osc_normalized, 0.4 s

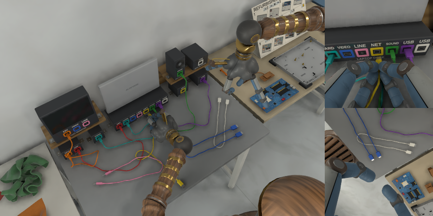R 575 -121 299, 0 0 -100, 18 -98 0, 25, tips 0 -23 163, 146 0 157, 0 22 163, -143 0 160. L 806 155 42, 91 -3 -40, 24 -75 61, 7, tips 0 13 180, 12 0 179, 0 -14 180, -14 1 180. Base. Camera 87 520 1184, 52 -31 -80, -56 -83 -5

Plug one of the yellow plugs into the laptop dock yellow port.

[0.000, 0.000, 0.000, 0.000, 0.000, 0.000, 0.74, 0.000, 0.000, 0.000, 0.000, 0.000, 0.000, 0.000, 0.000, 0.000, 0.000, 0.000, 0.000, 0.009, -0.003, 0.007, 0.051, -0.028, 0.021, 1.00, 0.000, 0.000, 0.000, 0.000, 0.000, 0.000, -0.005, 0.016, -0.010, 0.007, -0.006, -0.007, 0.000, 0.000, 0.000]
